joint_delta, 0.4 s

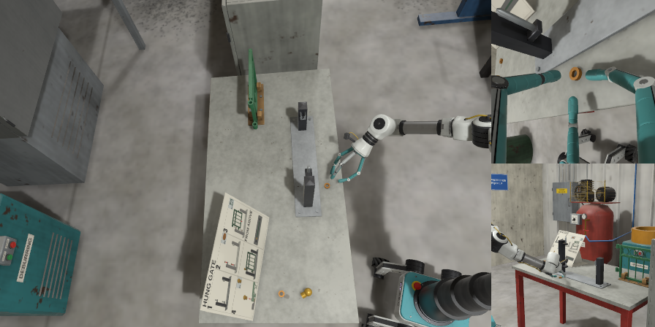R joints 14 51 -33 61 -55 50 -99, 573 -336 44, 46 65 -60, -35 -49 -80, 41, tips 0 -27 200, 23 13 200, -23 13 200. Torso joints 471. Base. Camera 579 310 1554, 23 -36 -90, -95 -30 -13

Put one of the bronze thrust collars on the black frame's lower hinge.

R542451472459474486504500i500500500m500500500 B500500500
